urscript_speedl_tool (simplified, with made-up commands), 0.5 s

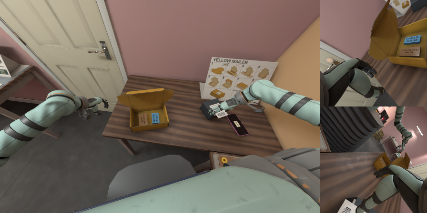R 335 506 325, -3 99 16, -98 0 -17, 81, tips 13 -11 103, 18 88 104, 4 90 106. L -300 479 315, 0 100 0, -35 0 -94, 38, tips 13 -14 104, 17 -64 106, 3 -65 105. Base. Head -14 52. Camera 1454, 1 81 58, 100 -1 0

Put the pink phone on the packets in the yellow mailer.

right: speedl(in_tool([0.072, -0.271, 0.087, -0.02, 0.19, -0.05]), a=5)
right: rq_move(0)
right: set_thumb([0.000, 0.000, 0.000])
right: set_index([0.000, 0.000, 0.000])
right: set_middle([0.000, 0.000, 0.000])
left: speedl(in_tool([0.000, 0.000, 0.000, 0.00, 0.00, 0.00]), a=5)
left: rq_move(134)
left: set_thumb([0.000, 0.000, 0.000])
left: set_index([0.000, 0.000, 0.000])
left: set_middle([0.000, 0.000, 0.000])
set_base([0.000, 0.000, 0.000])
set_head([0.00, 0.00])
